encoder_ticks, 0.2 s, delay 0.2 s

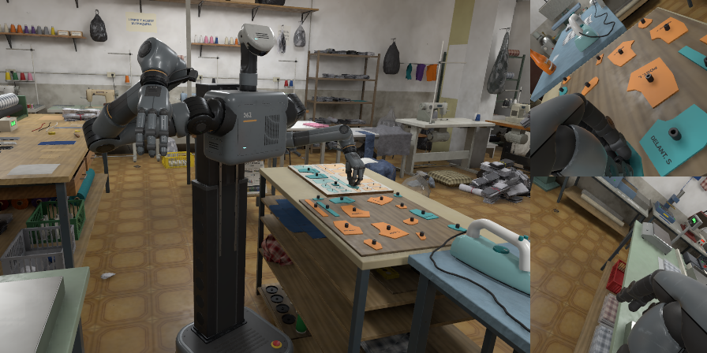R joints -37 69 73 139 77 -103 49, 331 -490 399, 0 0 -100, 82 -57 0, 96, tips 17 -13 122, 29 106 123, 6 107 125, -18 107 121. L joints -51 20 55 126 85 -80 -54, 162 539 83, 1 0 -100, -96 29 -1, 4, tips 16 -36 124, 24 -55 124, 6 -58 125, -13 -42 57. Torso joints 710. Base. Camera 1131 -904 583, -70 65 -28, 67 74 4
1625,2834,2880,3627,2920,881,2606,96,17,-13,122,29,106,123,6,107,125,-18,107,121,1466,2277,2679,3484,3015,1134,1435,4,16,-36,124,24,-55,124,6,-58,125,-13,-42,57,710,0,0,2048

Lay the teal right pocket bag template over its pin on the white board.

1624,2833,2879,3627,2919,882,2606,96,17,-13,122,29,106,124,6,107,125,-18,107,121,1442,2261,2785,3363,3123,969,1177,0,17,-47,121,24,-51,123,6,-52,122,-13,-42,57,711,0,0,2048
